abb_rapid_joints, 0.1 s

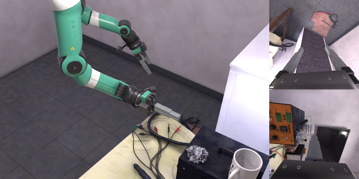R joints -21 -12 63 67 64 44, 324 -291 951, 82 -57 0, 0 0 100, 0. L joints 0 -24 95 0 -43 0, 238 199 818, 48 0 -88, 0 100 0, 80. Torso joints 433. Base. Camera 201 -1024 1668, -2 77 -63, 100 2 -1
T_ROB_R: MoveAbsJ [-20.8,-11.7,62.9,66.9,63.9,44.2], vmax, fine, tool0;
T_ROB_R: g_MoveTo 0.0;
T_ROB_L: MoveAbsJ [0.0,-23.6,95.1,0.0,-42.8,0.0], vmax, fine, tool0;
T_ROB_L: g_MoveTo 80.0;
Set_torso [432.6];
Set_base [0.0,0.0,0.0];

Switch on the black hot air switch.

T_ROB_R: MoveAbsJ [-20.8,-11.8,63.1,67.0,63.8,44.1], vmax, fine, tool0;
T_ROB_R: g_MoveTo 1.5;
T_ROB_L: MoveAbsJ [0.0,-23.8,95.5,0.1,-43.0,-0.1], vmax, fine, tool0;
Set_torso [407.7];
Set_base [-0.2,0.2,0.0];
